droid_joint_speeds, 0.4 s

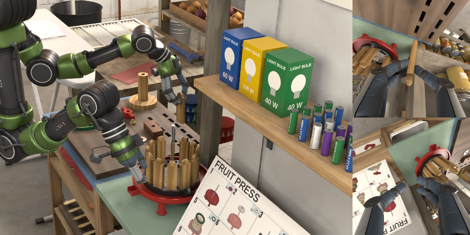R joints 58 -6 137 0 -100 -127, 330 -478 1031, 48 22 -85, 13 94 31, 22, tips 0 -20 145, 12 19 147, -12 19 146. L joints -25 23 91 -8 -68 -125, 639 -82 1003, 13 -49 -86, 95 31 -4, 6, tips 0 12 144, 12 -11 146, -12 -12 146. Torso joints 681. Base. Camera -115 -1528 1773, 41 79 -46, 90 -44 3

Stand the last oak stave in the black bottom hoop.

[0.00, 0.00, 0.00, 0.00, 0.00, 0.00, 0.83, 0.000, 0.000, 0.000, 0.000, 0.000, 0.000, 0.000, 0.000, 0.000, -0.42, -0.18, 0.26, -0.70, -0.43, 0.90, 1.00, 0.000, 0.000, 0.000, 0.000, 0.000, 0.000, 0.000, 0.000, 0.000, 0.000, 0.000, 0.000, 0.000]
